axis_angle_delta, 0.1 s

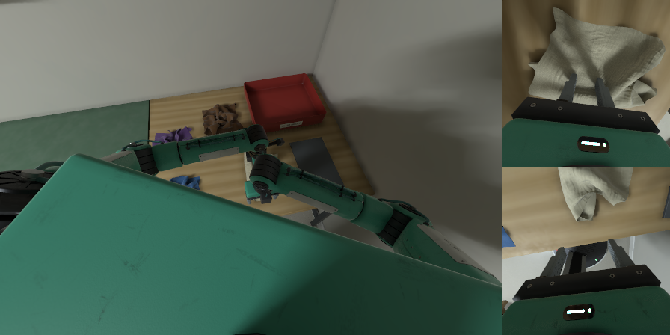R 345 56 117, 0 0 -100, 49 -87 0, 80. L 508 115 26, 3 -6 -100, -90 -43 0, 36. Base. Head 18 62. Camera 116 20 780, 44 14 -88, 31 -95 0

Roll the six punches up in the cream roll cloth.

right position: 0.0 0.0 0.0
left position: -0.3 0.5 -0.2; rotation: 0.92 0.38 0.05 0.1
base: 0.0 0.0 0.0
head: -0.1 0.0
